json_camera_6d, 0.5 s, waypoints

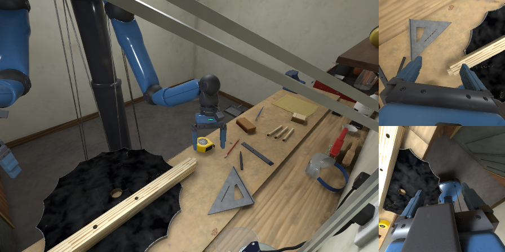R -526 122 521, -5 80 59, -100 -5 -2, 94. L 74 73 726, 2 96 28, -99 5 -9, 94. Camera 656, 5 -80 -59
{"right": {"position": [-0.526, 0.122, 0.521], "rotation": [-0.014, 0.592, -0.806, -0.999, -0.046, -0.017], "gripper": 0.094}, "left": {"position": [0.074, 0.073, 0.726], "rotation": [0.100, 0.281, -0.955, -0.995, 0.048, -0.091], "gripper": 0.094}}

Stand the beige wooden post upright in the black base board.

{"right": {"position": [-0.526, 0.122, 0.521], "rotation": [-0.014, 0.592, -0.806, -0.999, -0.046, -0.016], "gripper": 0.094}, "left": {"position": [-0.074, 0.151, 0.663], "rotation": [-0.381, 0.134, -0.915, -0.888, -0.330, 0.321], "gripper": 0.094}}
